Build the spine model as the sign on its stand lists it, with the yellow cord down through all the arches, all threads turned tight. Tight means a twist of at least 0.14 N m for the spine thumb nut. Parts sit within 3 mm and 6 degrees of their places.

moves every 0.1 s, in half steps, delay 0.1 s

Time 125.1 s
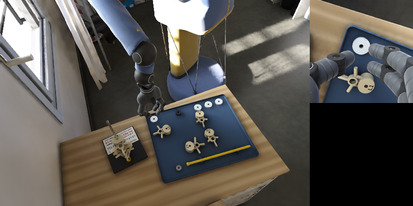C555 R472718390500600500585500553020t500478677i515520678m485521678e418577470

R499510502
R501524502
R501536502
R501544502
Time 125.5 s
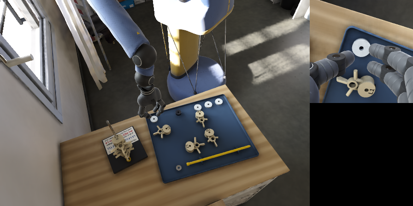C555 R471724390500600500585500553020t500478677i515521678m485521678e418579467

R502536501
R501522502
R501508502
hold
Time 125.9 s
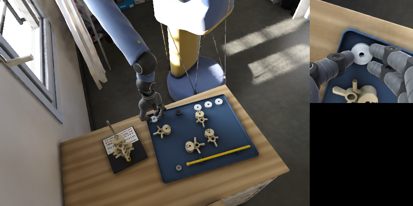C555 R471730390500600500585500553020t500478677i515521678m485521678e418582465

hold
Rt500504500i500495500m500495500
R501498502t500505500
Rt500505500i500495500m500494500
Rt500505500i500499500m500499500
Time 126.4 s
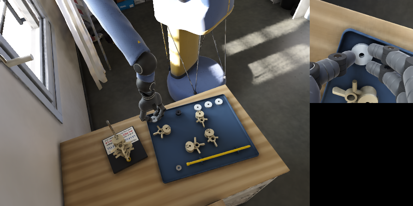C555 R472730390500600500585500553013t500482677i515518679m485517678e418582465

Rt500505500
Rt500503499i500496499m500496499
Rt500507496i500492497m500492497
Rt500512494i500488495m500488495
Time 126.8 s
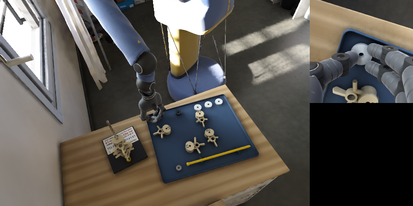C555 R471730390500600500585500553011t500484677i515518679m485517679e418582465

Rt500513494i500488495m500488495
hold
hold
R501476502
R500448500500498500500
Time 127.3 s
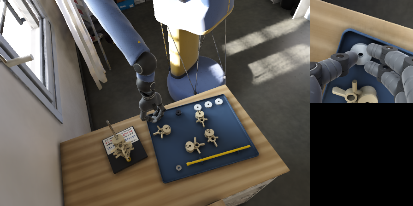C555 R472729390500600500585500553011t500483677i515517679m485516678e418581466

R496414493500494500500e500474523
R491390482500492500500
R484380465500486500500
R478380450501480502500
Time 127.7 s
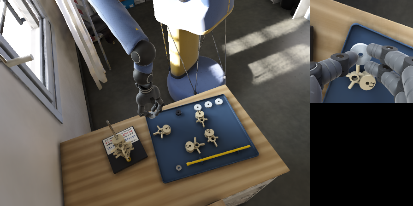C555 R470710386500600499582500558011t500483677i515517679m485516678e419572472

R475382440502478499500
R475384439502476499500
R472384437500476500500
R473382439498476501500
